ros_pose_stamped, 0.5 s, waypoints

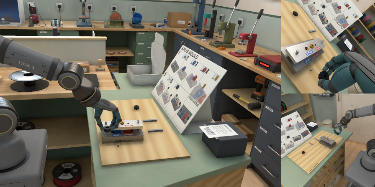R 392 -59 966, 0 0 -100, 99 13 0, 19, tips 13 24 104, 20 55 105, 5 56 105. Base. Camera 305 -785 1398, 24 89 -39, 97 -23 5
pose: {position: {x: 0.3920, y: -0.0585, z: 0.9657}, orientation: {x: 0.661, y: 0.750, z: 0.001, w: 0.000}}
gripper: {position: 0.0188}
thumb: {thumb_x: 0.0133, thumb_y: 0.0240, thumb_z: 0.1040}
index: {index_x: 0.0200, index_y: 0.0551, index_z: 0.1048}
middle: {middle_x: 0.0051, middle_y: 0.0557, middle_z: 0.1051}
base: {forward: 0.0000, left: 0.0000, turn_left: 0.000}

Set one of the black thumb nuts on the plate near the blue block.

pose: {position: {x: 0.3956, y: -0.0161, z: 0.9646}, orientation: {x: 0.216, y: 0.976, z: 0.002, w: 0.004}}
gripper: {position: 0.0041}
thumb: {thumb_x: 0.0133, thumb_y: 0.0400, thumb_z: 0.0990}
index: {index_x: 0.0190, index_y: 0.0481, index_z: 0.1028}
middle: {middle_x: 0.0047, middle_y: 0.0455, middle_z: 0.1009}
base: {forward: 0.0001, left: 0.0000, turn_left: 0.000}
